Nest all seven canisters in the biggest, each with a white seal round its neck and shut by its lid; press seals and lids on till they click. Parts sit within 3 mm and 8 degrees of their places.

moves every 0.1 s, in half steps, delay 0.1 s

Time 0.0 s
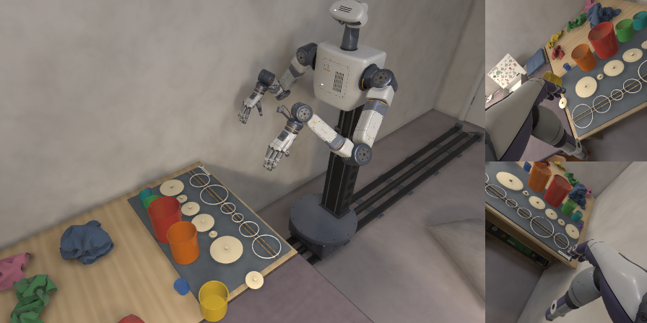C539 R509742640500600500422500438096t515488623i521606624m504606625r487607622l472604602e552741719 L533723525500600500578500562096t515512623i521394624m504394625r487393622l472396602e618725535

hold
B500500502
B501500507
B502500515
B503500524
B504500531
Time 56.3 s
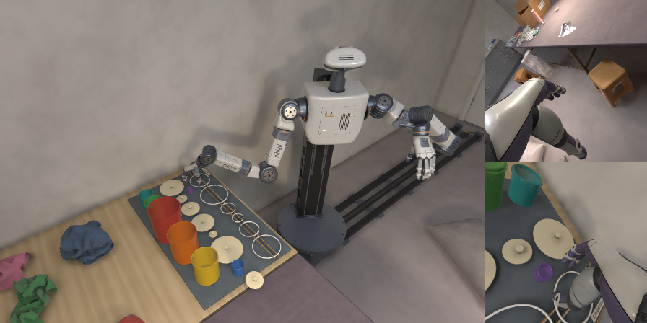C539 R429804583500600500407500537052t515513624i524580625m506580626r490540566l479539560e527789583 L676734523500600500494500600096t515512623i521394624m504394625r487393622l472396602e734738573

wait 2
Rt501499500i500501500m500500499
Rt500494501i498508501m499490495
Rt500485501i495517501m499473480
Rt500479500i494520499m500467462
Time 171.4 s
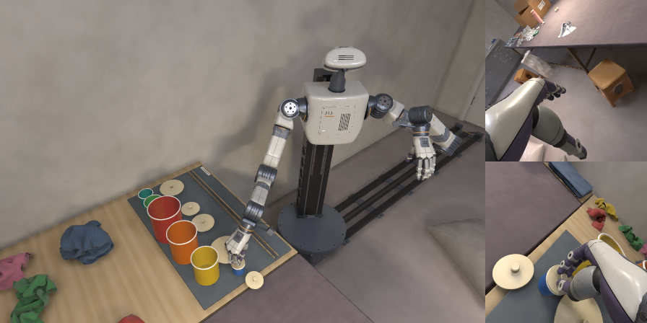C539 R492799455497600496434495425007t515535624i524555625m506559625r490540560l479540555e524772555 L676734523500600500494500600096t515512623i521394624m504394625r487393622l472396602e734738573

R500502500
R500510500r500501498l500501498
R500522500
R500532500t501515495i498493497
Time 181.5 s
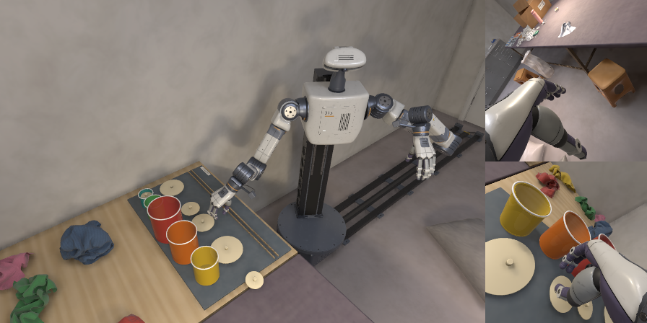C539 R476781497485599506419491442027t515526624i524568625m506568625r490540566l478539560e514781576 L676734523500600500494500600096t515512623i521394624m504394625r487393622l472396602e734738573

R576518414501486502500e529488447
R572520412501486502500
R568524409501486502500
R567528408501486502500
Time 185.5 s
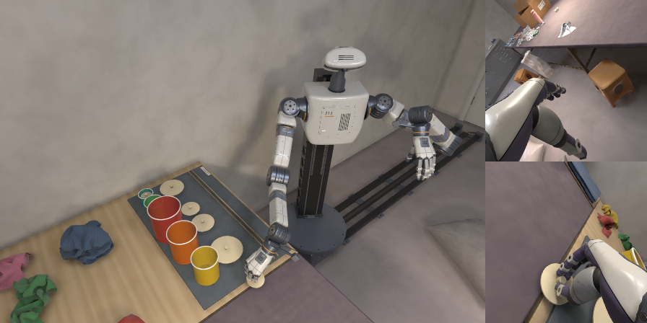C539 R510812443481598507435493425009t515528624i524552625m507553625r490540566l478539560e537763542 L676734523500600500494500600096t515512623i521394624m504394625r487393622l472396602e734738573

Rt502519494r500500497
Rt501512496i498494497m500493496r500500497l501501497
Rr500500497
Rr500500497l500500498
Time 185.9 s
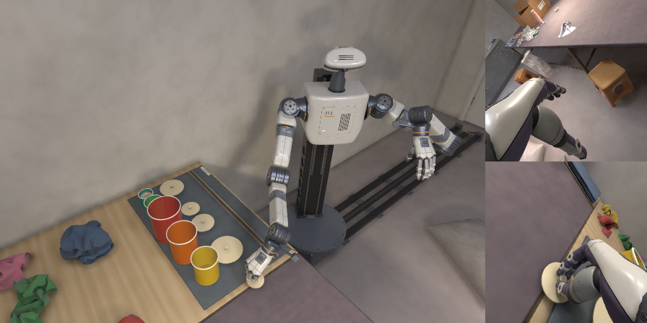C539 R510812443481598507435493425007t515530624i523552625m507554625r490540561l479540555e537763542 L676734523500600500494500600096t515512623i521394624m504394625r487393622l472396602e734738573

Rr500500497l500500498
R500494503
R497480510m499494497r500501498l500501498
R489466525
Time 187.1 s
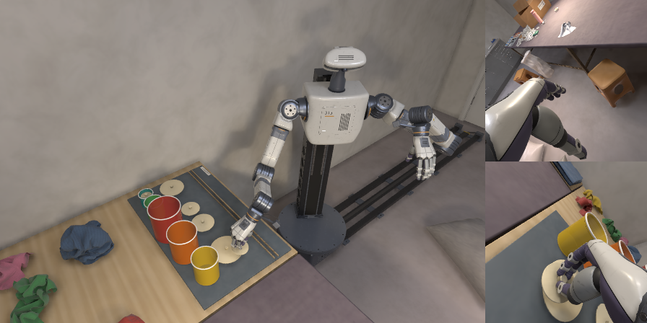C539 R490798479483598506429492430007t515531624i523552625m506554625r490543556l478542551e519781571 L676734523500600500494500600096t515512623i521394624m504394625r487393622l472396602e734738573

R426472590497510500500
R425472588497510500500t501516495i498492497m500492496
R421470586498510497500t500512497i499495498m500494497
R419470583498512497500
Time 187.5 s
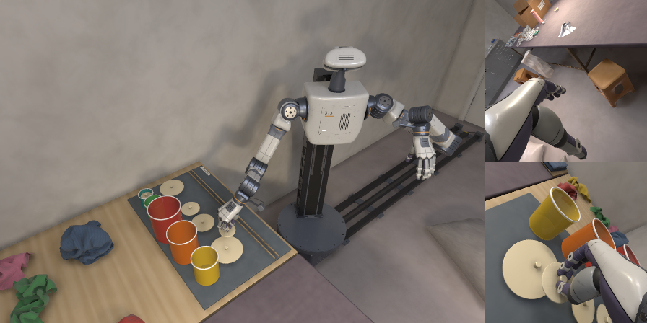C539 R475792497485599504424491435007t515531624i523552625m506554625r490543556l478542551e511783585 L676734523500600500494500600096t515512623i521394624m504394625r487393622l472396602e734738573

R417470579497512500500i499494498
R414470579497512500500
R412470576496512498500
R409470572496512498500
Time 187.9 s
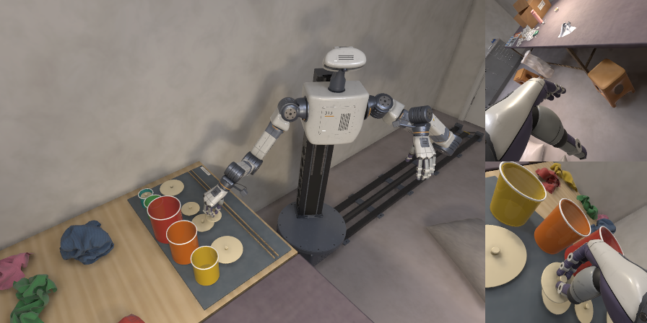C539 R460786511486599503420490441007t515530624i524552625m506554625r490543556l478542551e506782593 L676734523500600500494500600096t515512623i521394624m504394625r487393622l472396602e734738573

R409470568497512500500t500514496m499493497
R405470566497512500500t501516495i498494497m499492496
R403472564497512500500t501514496m500493497e466476524
R401472561497510500500t501515495m500492496
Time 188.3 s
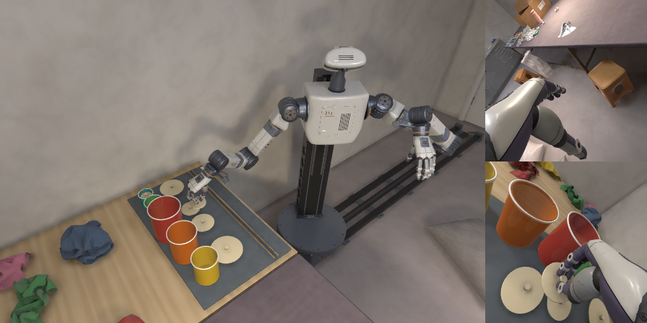C539 R439779527487599501414490449007t515531624i523552625m506554625r490543556l478542551e499778601 L676734523500600500494500600096t515512623i521394624m504394625r487393622l472396602e734738573

R400474557496510498500t501518494i498492497m500491495
R398476556496512498500m499490495
R395476553497512500500
R393478550497510500500
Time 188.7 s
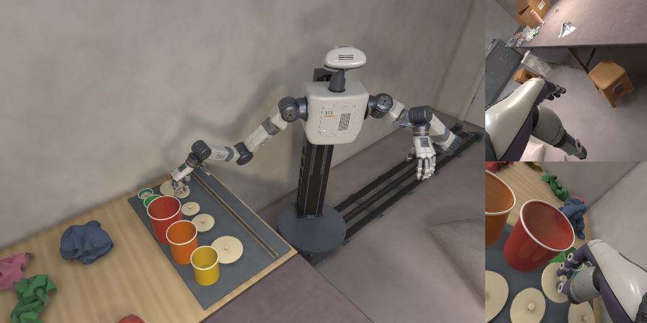C539 R418774539489599500411490456007t515531624i524552625m506554625r490543556l478542551e492772603 L676734523500600500494500600096t515512623i521394624m504394625r487393622l472396602e734738573

R392482545497510500500
R391490541497510500500
R386496537498510501500
R388506533498508501500
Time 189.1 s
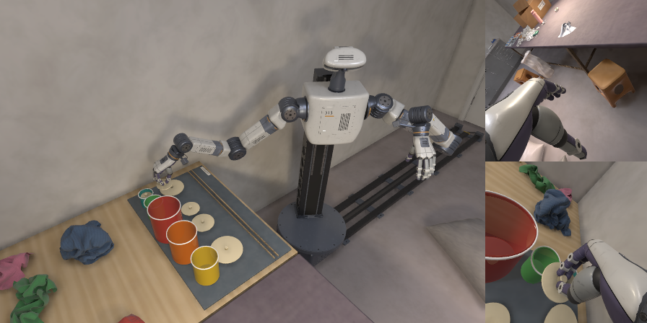C539 R396772548490600499408491462007t515531624i524552625m506554625r490543556l478542551e484762601 L676734523500600500494500600096t515512623i521394624m504394625r487393622l472396602e734738573

R391522526498508501500
R402540521497506500500
R423560513498506501500
R449566507
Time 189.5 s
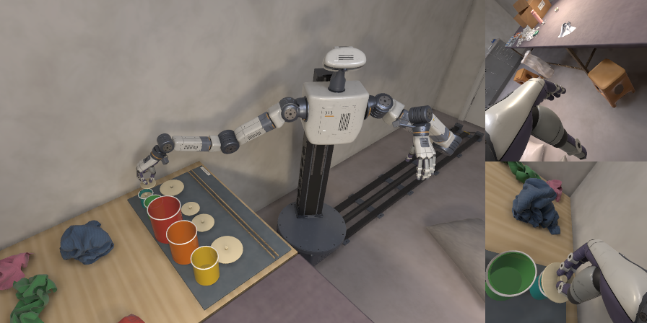C539 R376779553491600497406491467007t515531624i524552625m506554625r490543556l478542551e476749597 L676734523500600500494500600096t515512623i521394624m504394625r487393622l472396602e734738573

R474562501500502503500
R488546501500502503500
R497526500t501517494i498493497m499491495
Rt501512496i499495498m500493497
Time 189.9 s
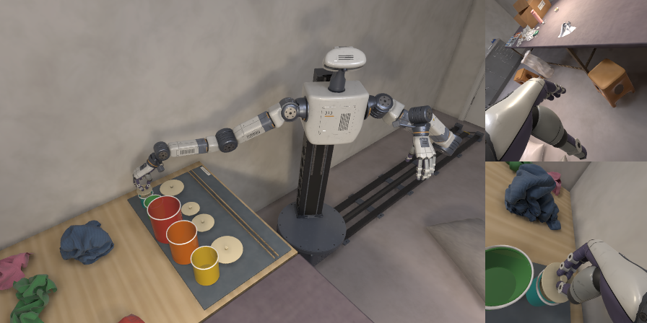C539 R373789553491600497406490468007t515531624i524552625m506554625r490543556l478542551e476747595 L676734523500600500494500600096t515512623i521394624m504394625r487393622l472396602e734738573

Rm500493497
hold
hold
R503506500499500498500
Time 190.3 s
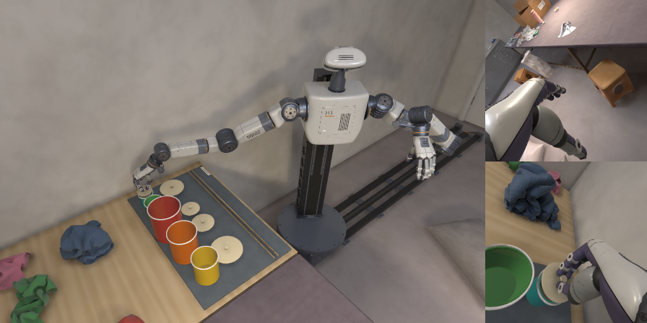C539 R373789553490599497406490468007t515531624i524552625m506555625r490543556l478542551e476747595 L676734523500600500494500600096t515512623i521394624m504394625r487393622l472396602e734738573

R503516500498500497500
R503522500
R500520500
R500514500
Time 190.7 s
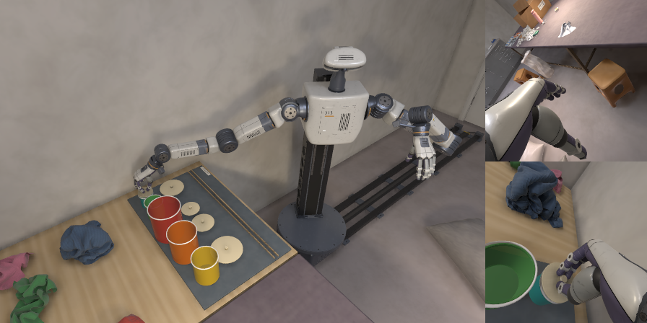C539 R373792553491600496406491468007t515531624i524552625m506555625r490543556l478542551e476747594 L676734523500600500494500600096t515512623i521394624m504394625r487393622l472396602e734738573

hold
hold
hold
hold
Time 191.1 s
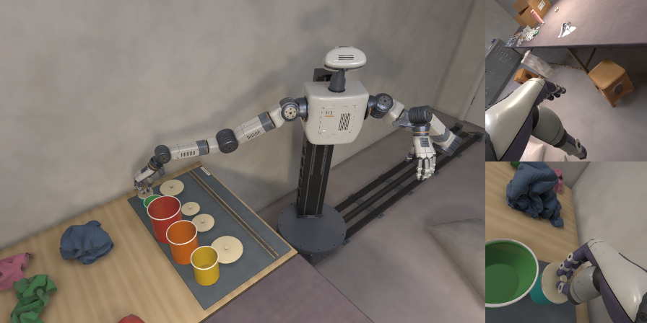C539 R373793553491600496406491468007t515531624i524552625m506555625r490543556l478542551e476748594 L676734523500600500494500600096t515512623i521394624m504394625r487393622l472396602e734738573

hold
R500502500
hold
hold
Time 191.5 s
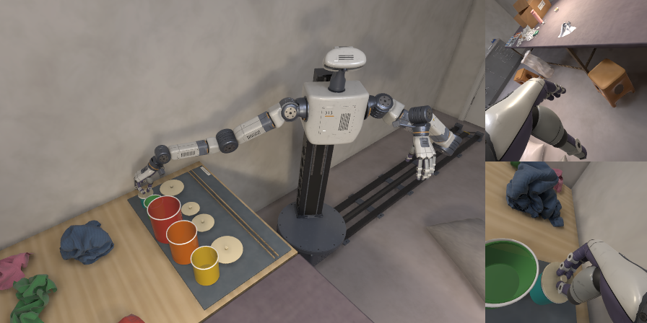C539 R373793553491600496406491468007t515531624i524552625m506555625r490543556l478542551e476747594 L676734523500600500494500600096t515512623i521394624m504394625r487393622l472396602e734738573

hold
R500512500
R500524500
R502536499t502513496m499492496
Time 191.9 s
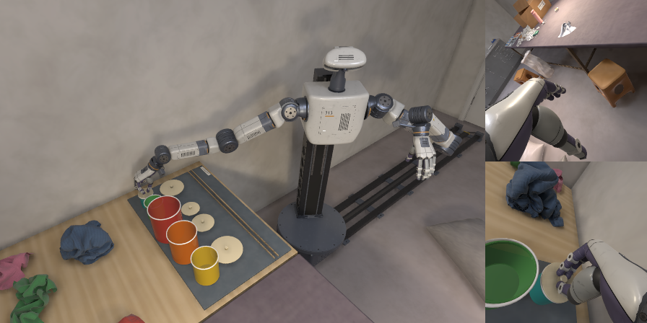C539 R373794553491600496406490468007t515531623i524552625m506554625r490543556l478542551e476747594 L676734523500600500494500600096t515512623i521394624m504394625r487393622l472396602e734738573

R500544500
R500554500t502515495i498494497m499491495
R500564500502500496500t502517495i497492497
R500564500t502518494i497491496
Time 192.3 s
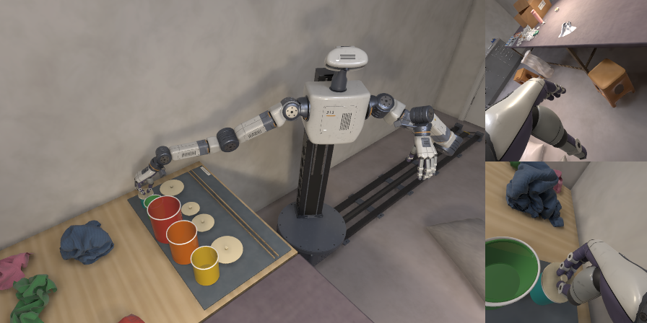C539 R373794553490599495406489468007t514532623i524552625m506555625r490543556l478542551e476746593 L678734523499600500494500600096t515512623i521394624m504394625r487393622l472396602e734738573

Rt503518495
hold
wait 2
R500546500
R498526501
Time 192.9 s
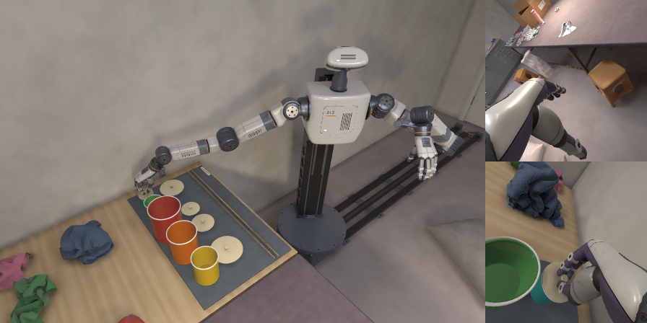C539 R373794553491599495406490468006t514532623i523552625m505555625r490543556l478542551e476745593 L678735523499600500494500600096t515512623i521394624m504394625r487393622l472396602e734738573

R495490506
R492452513
R490414527
R497392537
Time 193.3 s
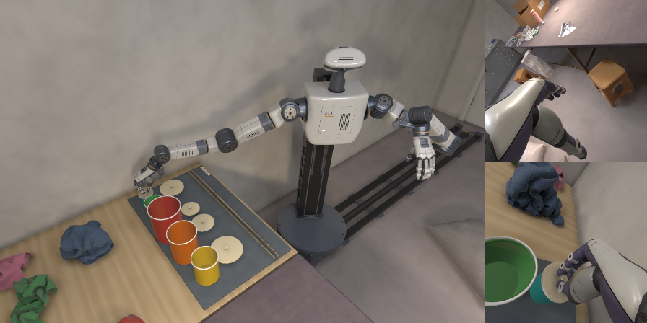C539 R372789555493600497406492468006t515532623i523552625m505555625r490543556l478542551e475746596 L675734523500600500495500600096t515512623i521394624m504394625r487393622l472396602e734738573

R519394533500496500500t501511497i499494498m500493498
R540404518500490500500t501513496i499493497m500492497
R559424490500484500500t501516495i498492497m500491496
R570442460500480500500t502518494i498491496m500490495
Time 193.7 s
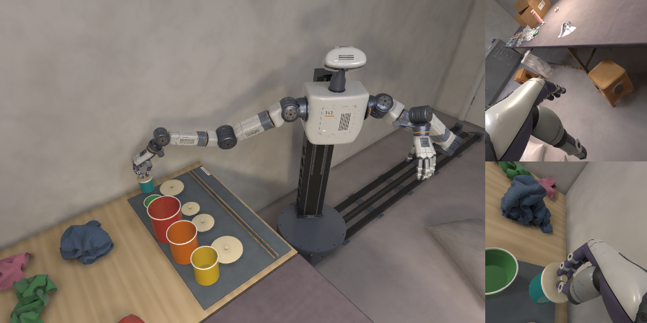C539 R377769560492600496407491464007t515532624i524552625m505555625r490543556l478542551e476749602 L676734523500600500494500600096t515512623i521394624m504394625r487393622l472396602e734738573

R565460429502482499500
R551478409502484499500
R530498405
R511510413499496498500e493476473
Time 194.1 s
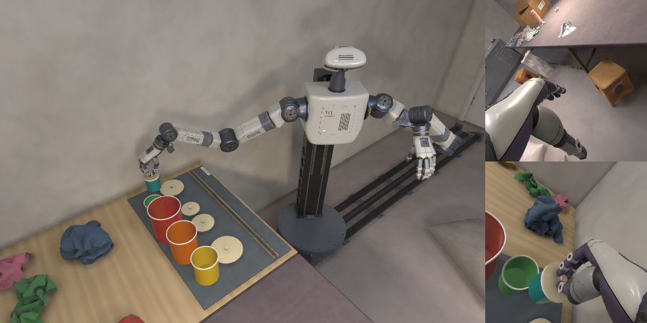C539 R389762546492600496412491453006t515532623i524551625m506555625r490543556l478542551e477750598 L676734523500600500494500600096t515512623i521394624m504394625r487393622l472396602e734738573

R502520437
R499522464
R500514486
R499504496
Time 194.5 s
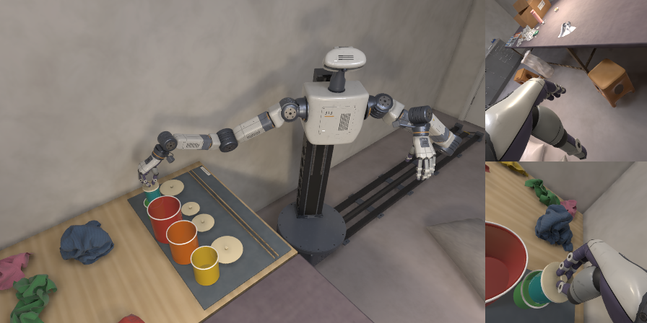C539 R389766534493600496412492453006t515532624i524551625m506555625r490543556l478542551e476747595 L676734523500600500494500600096t515512623i521394624m504394625r487393622l472396602e734738573

hold
hold
R499510498504498502500
R498524497506498505500
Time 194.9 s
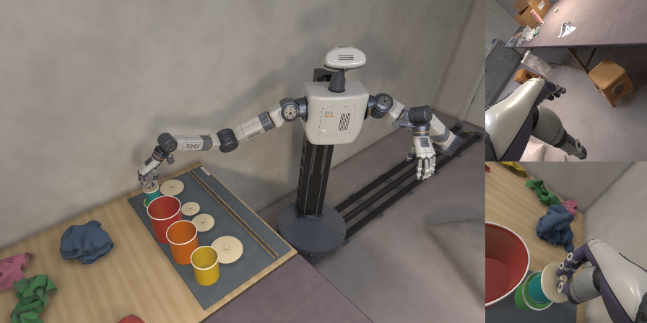C539 R389766534493600495412491453006t515532624i524551625m506555625r490543556l478542551e476747595 L676734523500600500494500600096t515512623i521394624m504394625r487393622l472396602e734738573

R499548496506500505500
R499570496505500504500
R499584498
R500584500
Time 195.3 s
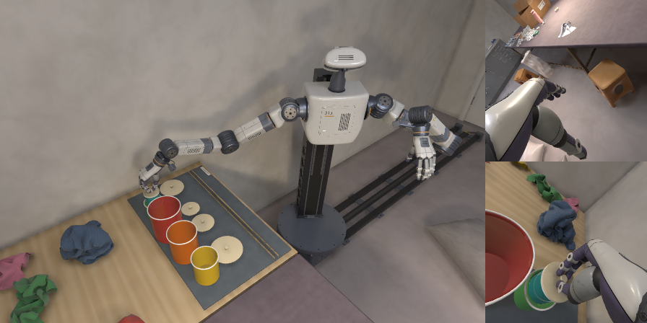C539 R389777534490599500413491452006t515532624i524551625m506555625r490543556l478542551e478751594 L676734523500600500494500600096t515512623i521394624m504394625r487393622l472396602e734738573

R501572502
R500552500
R500534500
R500524500
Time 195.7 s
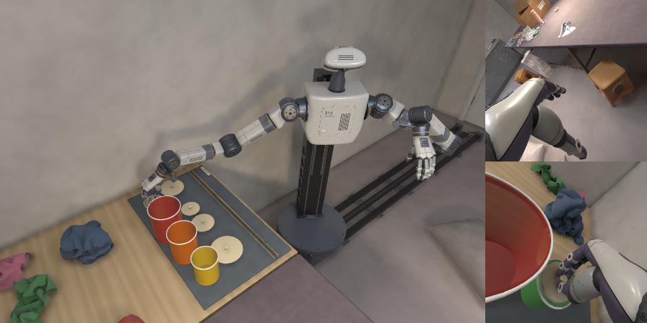C539 R388790534490599500413491452006t515532624i524551625m506555625r490543556l478542551e480755594 L676734523500600500494500600096t515512623i521394624m504394625r487393622l472396602e734738573

R500514500
hold
hold
hold
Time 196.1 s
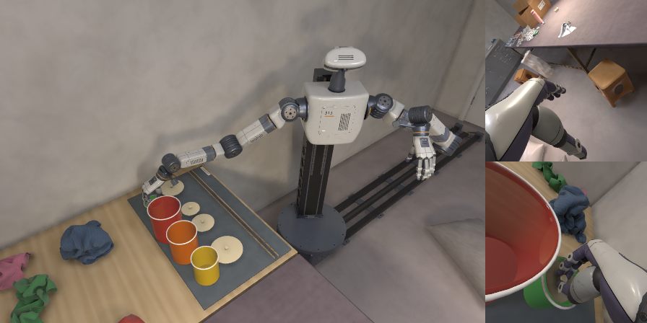C539 R388793534490599500413491452006t515532624i524551625m506555625r490543556l478542551e481756594 L676734523500600500494500600096t515512623i521394624m504394625r487393622l472396602e734738573

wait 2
R500496500
hold
Rt502519493i497493497m500490494
hold
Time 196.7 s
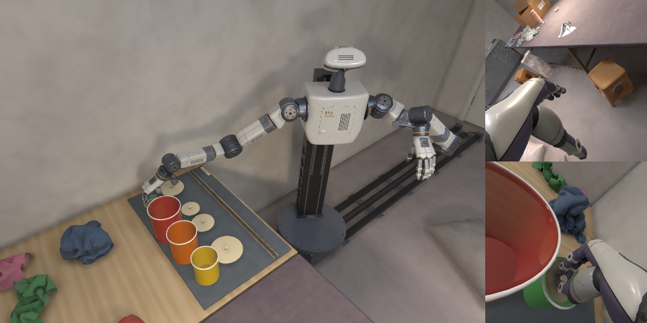C539 R388792534490599500413491452006t515532624i524551625m506555625r490543556l478542551e481756594 L676734523500600500494500600096t515512623i521394624m504394625r487393622l472396602e734738573

hold
hold
R501500502t502516494m498490495
Rt501507498i499497499m499495498
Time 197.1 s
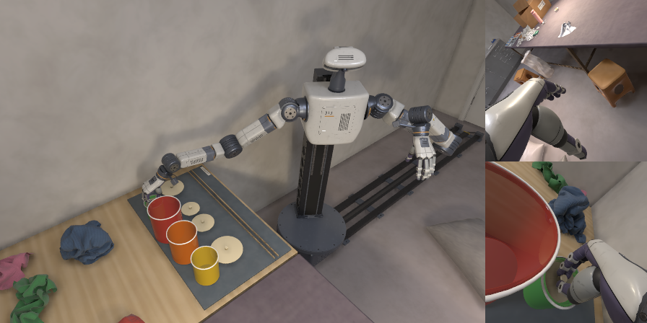C539 R388792534490599500413491452006t515532623i524552625m507555625r490543556l478542551e481756594 L676734523500600500494500600096t515512623i521394624m504394625r487393622l472396602e734738573

Rt500499500i500501500m501500500
Rt500498500i500503500m501503500
Rt500496500i500504500m501505500
Rt500491500i501515500m500513499r500499502l500499501
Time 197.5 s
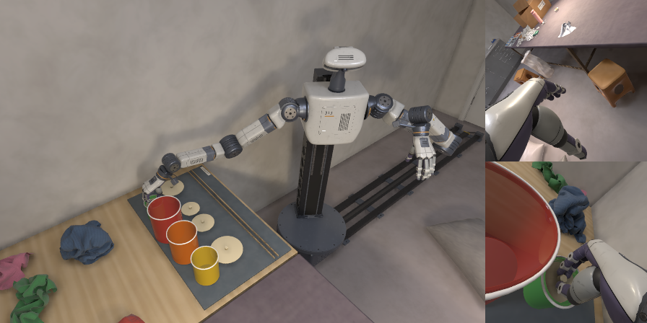C539 R389793534490599500413491452012t515529623i524555625m507557625r490543556l478542551e481756594 L676734523500600500494500600096t515512623i521394624m504394625r487393622l472396602e734738573

Rt500493501i500513500m500511500r500498506l501498505
Rt500499501m499506500r500499505l500499504
Ri499502500l501498504
Rt500503500r500500502l501498503
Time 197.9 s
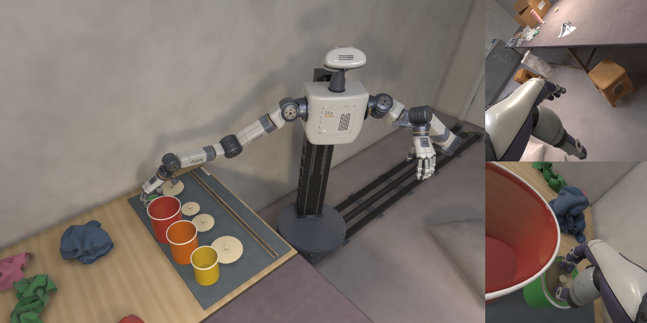C539 R389792534490599500413491452029t515524624i524568625m507568625r490541561l478540555e481756594 L676734523500600500494500600096t515512623i521394624m504394625r487393622l472396602e734738573

Rr500500502l501499503
R500488500r500500502
R500470500r500500502
R514458520500498500500l500500501
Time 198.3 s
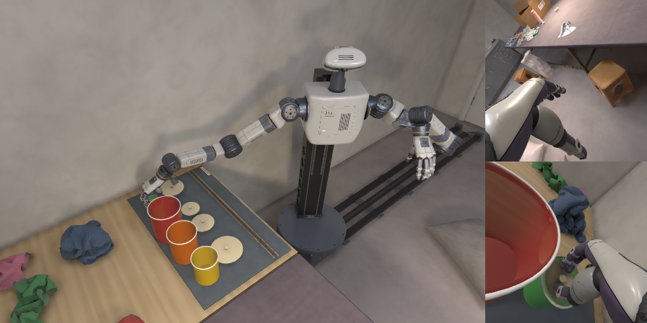C539 R389791534490599500413491452027t515526624i523568625m506568625r490541564l479539558e480755594 L676734523500600500494500600096t515512623i521394624m504394625r487393622l472396602e734738573

R536460550499496498500r500499501
R562482569497494500500r500499501
R582502569497490500500r500499501
R594526556496488498500
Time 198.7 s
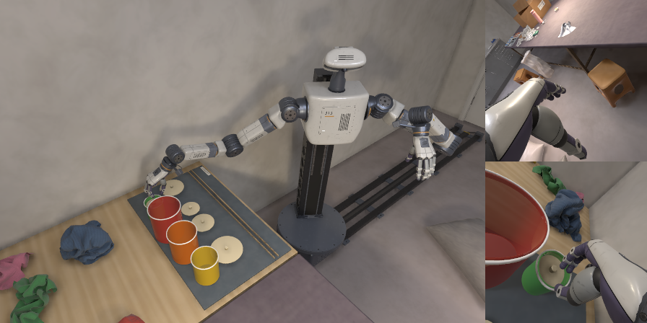C539 R397785543489599498414490449027t515526624i523568625m506568625r490540565l479539559e486766607 L676734523500600500494500600096t515512623i521394624m504394625r487393622l472396602e734738573

R600542537496486498500r500500501
R603558513498486497500
R599566493498486497500
R585570478498488497500
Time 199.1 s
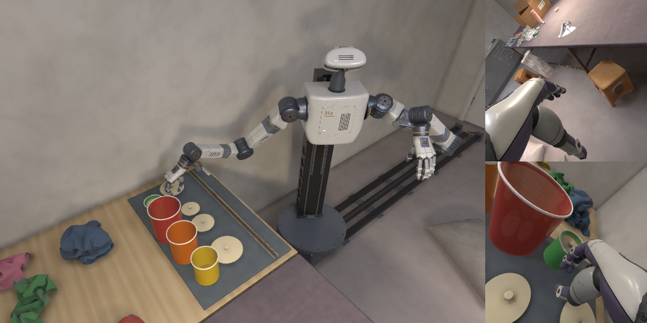C539 R417793549490599495419489442027t515526624i523568625m506568625r490540566l479539559e500779617 L676734523500600500494500600096t515512623i521394624m504394625r487393622l472396602e734738573

R571568472
R549558475499496498500
R521546485
R504530495
